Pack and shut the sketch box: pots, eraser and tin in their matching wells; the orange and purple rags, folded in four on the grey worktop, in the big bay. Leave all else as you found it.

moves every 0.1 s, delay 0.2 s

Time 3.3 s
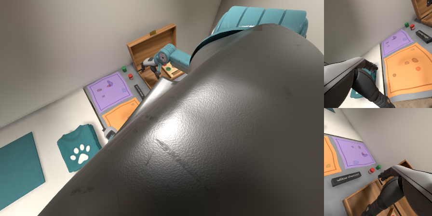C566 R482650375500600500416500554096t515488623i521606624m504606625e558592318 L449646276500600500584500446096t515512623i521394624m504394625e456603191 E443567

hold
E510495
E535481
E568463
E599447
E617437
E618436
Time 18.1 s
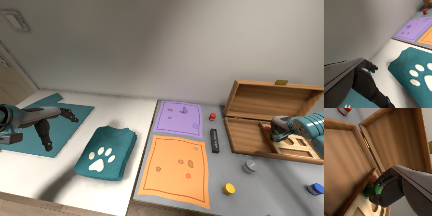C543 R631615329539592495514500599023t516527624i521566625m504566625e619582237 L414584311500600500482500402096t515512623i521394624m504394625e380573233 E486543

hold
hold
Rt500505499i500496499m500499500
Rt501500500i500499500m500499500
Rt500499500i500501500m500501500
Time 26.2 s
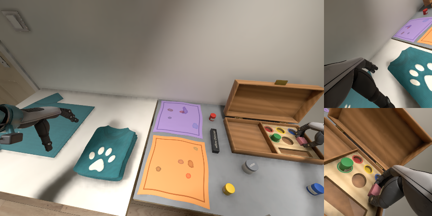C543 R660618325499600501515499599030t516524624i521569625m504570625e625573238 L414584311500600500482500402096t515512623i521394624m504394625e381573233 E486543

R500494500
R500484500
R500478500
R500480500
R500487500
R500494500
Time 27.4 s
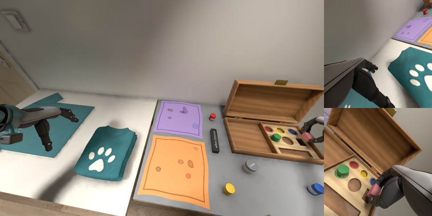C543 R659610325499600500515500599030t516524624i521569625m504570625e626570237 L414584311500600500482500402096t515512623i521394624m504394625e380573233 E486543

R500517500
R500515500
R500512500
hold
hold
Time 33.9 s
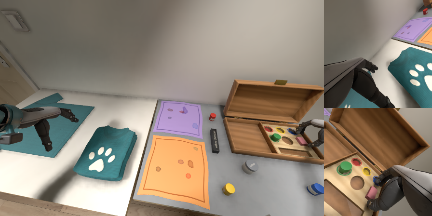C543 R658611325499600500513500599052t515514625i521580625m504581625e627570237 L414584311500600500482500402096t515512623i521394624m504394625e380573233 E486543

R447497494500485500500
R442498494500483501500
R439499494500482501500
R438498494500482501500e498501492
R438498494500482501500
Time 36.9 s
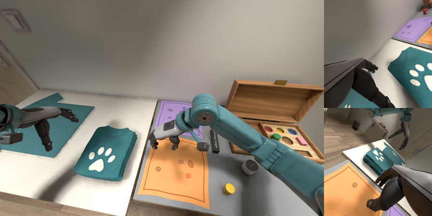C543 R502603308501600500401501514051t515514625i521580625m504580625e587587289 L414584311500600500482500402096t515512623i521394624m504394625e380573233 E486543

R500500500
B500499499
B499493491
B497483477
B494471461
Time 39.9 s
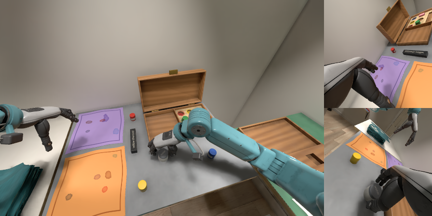C543 R501616308500600500401500513056t515511625i521583625m504582625e588591283 L414584311500600500482500402096t515512623i521394624m504394625e380573233 E486543

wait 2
Rt501506500i500494500m500494500
Rt501511500i500489500m500489500
Rt500512500i500488500m500488500
Rt500511500i500488500m500488500
Rt500500499i500499500m500501500
Rt501507498i499497499m500501499
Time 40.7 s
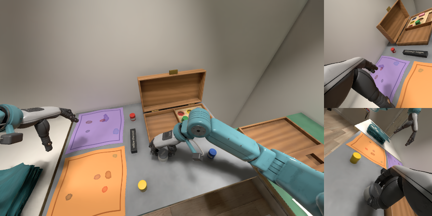C543 R501616308500600500401500513037t515520625i521572626m504572625e588591283 L414584311500600500482500402096t515512623i521394624m504394625e380573233 E486543

Rt501515496i499493497m501499498
Rt501517496i499490497m501496498
R500496500t501517496i500487497m500493498
R500488500
R501478502500502500500m500493499
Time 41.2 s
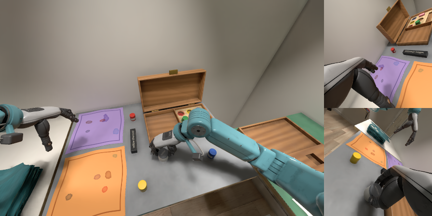C543 R501616308500600500401500513035t515522624i521572625m504572625e588591284 L414584311500600500482500402096t515512623i521394624m504394625e380573233 E486543

R504469504500503500500
R511471514500507500500
R522481527500513500500
R532491539499518500500
R539496546500520500500
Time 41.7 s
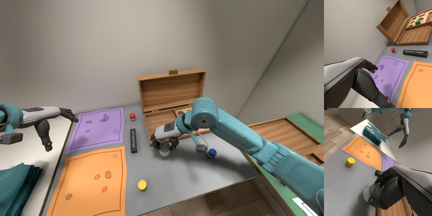C543 R505604313500600500402500521034t515522624i522571625m504571625e590586288 L414584311500600500482500402096t515512623i521394624m504394625e381573233 E486543

R541498549500521500500
R541498549500521500500
R542498550500521500500
R542498550501521499500t503517496
R539498547501520499500
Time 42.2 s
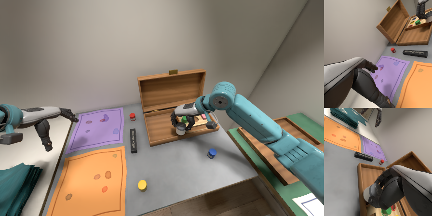C543 R525602337500600499417500555034t515522624i522571625m504571625e600580286 L414584311500600500482500402096t515512623i521394624m504394625e380573233 E486543

R535499542501519500500
R526503532501514500500
R515509518500508499500
R506509507
R501505502
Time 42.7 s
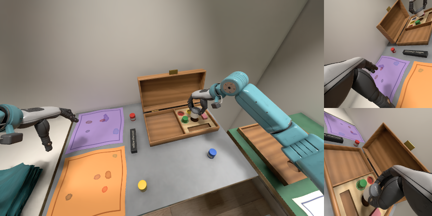C543 R543603359500600500438500579034t516522624i522571625m504571625e601577288 L414584311500600500482500402096t515512623i521394624m504394625e380573233 E486543

R500502500501500500500
hold
hold
R499507500501500499500
R499515500502500499500t500517496
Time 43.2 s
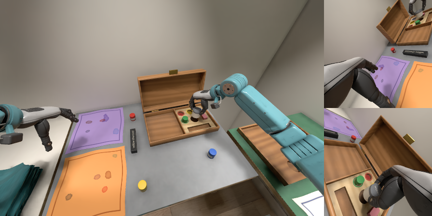C543 R544605360500600500439500579034t516522624i522571625m504571625e601578287 L414584311500600500482500402096t515512623i521394624m504394625e380573233 E486543

R499518499
R500518499
R500515500
R500512500
R500506500
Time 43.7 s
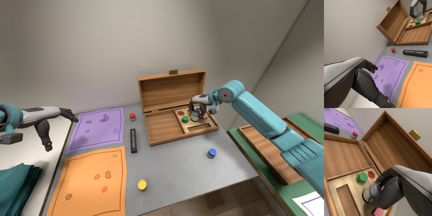C543 R544612360501600502439499579034t515522624i522571625m504571625e601581285 L414584311500600500482500402096t515512623i521394624m504394625e380573233 E486543

hold
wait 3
R499500500
hold
hold
R500499500
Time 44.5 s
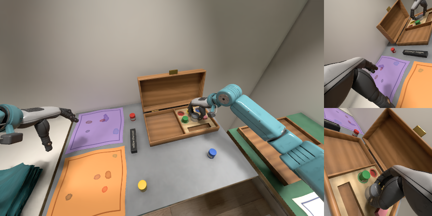C543 R543615360501600502439499579034t515522624i522571625m504571625e601581284 L414584311500600500482500402096t515512623i521394624m504394625e380573233 E486543

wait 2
Rt501509499i499494499m500497499
Rt501500500i500499500m500499500
Rt500499500i500501500m500501500
Rt500499500i500502500m500502500
Rt500499500i500502500m500503500
Rt500498500i500503500m500503500
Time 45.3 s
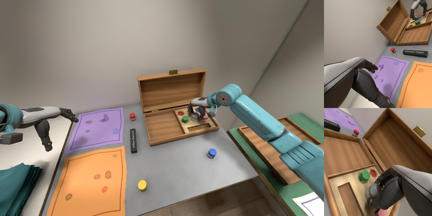C543 R543615360501600502439499579038t516519624i522573625m504572625e601581284 L414584311500600500482500402096t515512623i521394624m504394625e380573233 E486543

Rt500492500i500508500m500509500
Ri500508500m500509500
hold
hold
hold
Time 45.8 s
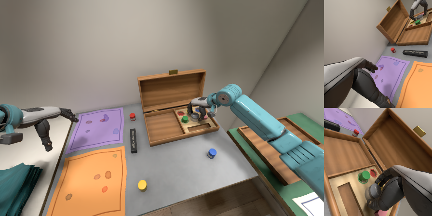C543 R543615360501600502439499579054t515512624i522581625m504582625e601581284 L414584311500600500482500402096t515512623i521394624m504394625e380573233 E486543

hold
R500497500
R500490500
R498482498500499500500
R496475494500497500500
R489478485500493500500
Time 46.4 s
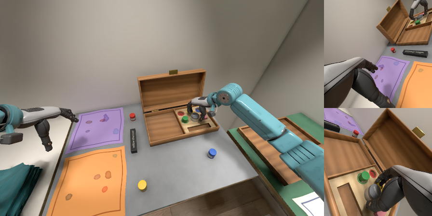C543 R543612360501600502439499579056t515511624i522582625m504583625e601580285 L414584311500600500482500402096t515512623i521394624m504394625e380573233 E486543

R478488472500487500500
R470497461499481500500
R465499454499478500500
R463499452499477500500
R462500451499477500500
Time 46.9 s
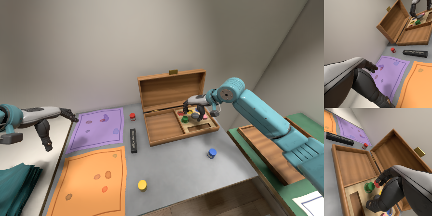C543 R533604346501600502423499564056t515511624i522582625m504583625e602580285 L414584311500600500482500402096t515512623i521394624m504394625e380573233 E486543

R462499451499477500500e486511502
R462499451499476500500
R463499451499476500500
R463499451499477500500
R462499451499477500500
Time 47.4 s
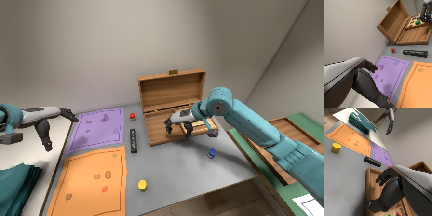C543 R513604320500600502403500525056t515511624i522582625m504583625e594585287 L414584311500600500482500402096t515512623i521394624m504394625e380573233 E486543

R462499451499477500500
R463499451499477500500
R463499452499477500500
R467501457499479500500
R474505466499483500500
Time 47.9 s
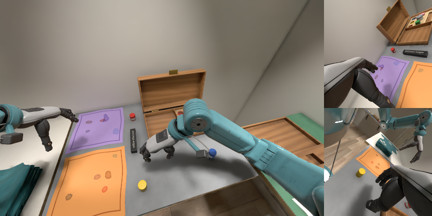C543 R493604293501600501401501483056t515511624i522582625m504583625e576589292 L414584311500600500482500402096t515512623i521394624m504394625e380573233 E486543

R483510477499489501500
R491514489499495501500
R497512497
R500506500500500500500
hold
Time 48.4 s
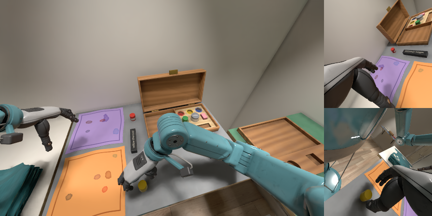C543 R483608280500600500408500461056t515511624i522582625m504583625e567592291 L414584311500600500482500402096t515512623i521394624m504394625e380573233 E486543

hold
hold
R500504500t500506500i500495500m500495500
R500510500
R501516500m500495500
R501518501t500505500i499497500m500499500
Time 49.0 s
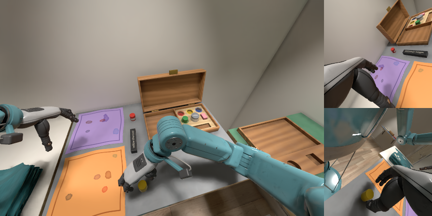C543 R483610280500600500408500462051t516514624i522580625m504581625e568593290 L414584311500600500482500402096t515512623i521394624m504394625e380573233 E486543

R500515501t499500500i500499500m500499500
R500510500
R500506500t500499500
hold
R500500500
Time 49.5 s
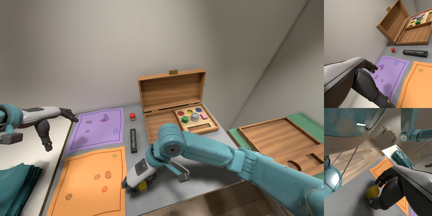C543 R483617280500600500408500462045t515517624i521576625m504578625e570595287 L414584311500600500482500402096t515512623i521394624m504394625e380573233 E486543

hold
Rt500503500i500497500m500497500
Rt500508500i500492500m500491500
Rt500512500i500488500m500488500
Rt500511500i500488500m500487500
Rt500510500m500494500
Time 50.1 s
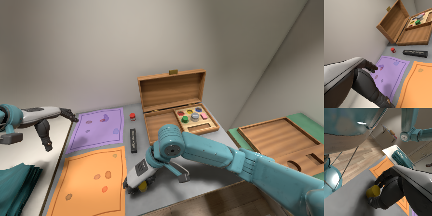C543 R483618280500600500408500462030t515524624i521569625m504569626e570595287 L414584311500600500482500402096t515512623i521394624m504394625e380573233 E486543

Rt500500499i500498500m500499500
Rt500506498i499495498m501498498
Rt501512496i499492497m501496498
R500499500t502517496i499490497m500495498
R500492500
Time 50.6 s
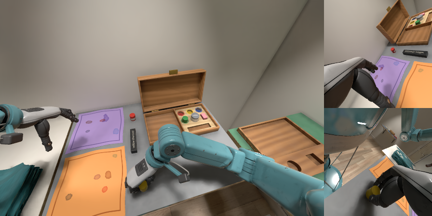C543 R483617280500600500408500462023t515526624i521565625m504565625e570595287 L414584311500600500482500402096t515512623i521394624m504394625e380573233 E486543

R500484500500501500500i499489497m500495498
R502474503500502500500
R505468509500504501500e496492510
R514475523500506500500
R523487537500508500500
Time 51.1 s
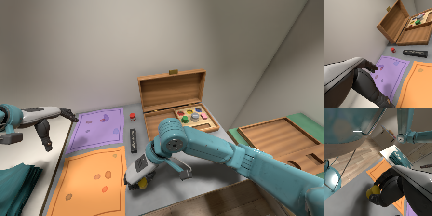C543 R484607282500600500406500465022t515527624i521565626m504564625e569592291 L414584311500600500482500402096t515512623i521394624m504394625e381573233 E486543

R530496549500510500500
R533499554500510500500
R534499555500511500500
R534499556500511500500
R534498556500511500500
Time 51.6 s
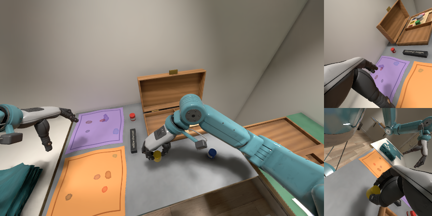C543 R499604307499600500402499481022t515527624i521565626m504564625e583585293 L414584311500600500482500402096t515512623i521394624m504394625e380573233 E486543

R534498556500511499500
R534499555501511499500
R534499555501511500500
R534498556501511500500
R534499556500510500500
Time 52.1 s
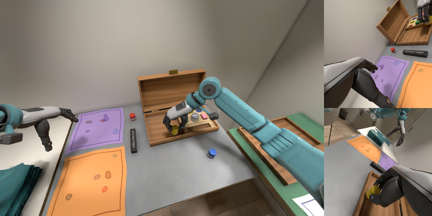C543 R518603337499600500400499502022t515527624i521565626m504564625e591578295 L414584311500600500482500402096t515512623i521394624m504394625e380573233 E486543

R534499555500510499500
R533498554501511499500
R530499550501510499500t501516496
R525502543501509500500
R516507529501506500500
